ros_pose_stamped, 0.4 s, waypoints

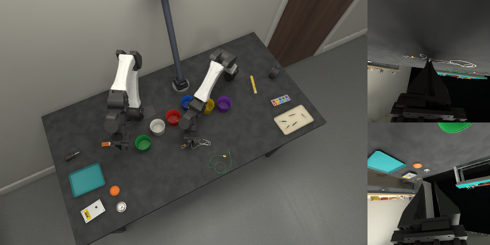R 269 -423 965, 61 -30 -73, 40 92 -5, 25. L 349 -105 813, 64 -30 -71, 42 91 0, 2. Camera 704 -323 2033, -37 18 -91, 44 90 0
right_pose: {position: {x: 0.2687, y: -0.4233, z: 0.9650}, orientation: {x: 0.180, y: 0.913, z: -0.097, w: 0.352}}
right_gripper: {position: 0.0250}
left_pose: {position: {x: 0.3485, y: -0.1053, z: 0.8131}, orientation: {x: 0.198, y: 0.904, z: -0.083, w: 0.370}}
left_gripper: {position: 0.0025}

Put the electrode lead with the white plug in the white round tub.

right_pose: {position: {x: 0.2687, y: -0.4232, z: 0.9649}, orientation: {x: 0.180, y: 0.913, z: -0.097, w: 0.352}}
right_gripper: {position: 0.0253}
left_pose: {position: {x: 0.3424, y: -0.1124, z: 0.9705}, orientation: {x: 0.361, y: 0.825, z: -0.179, w: 0.396}}
left_gripper: {position: 0.0000}
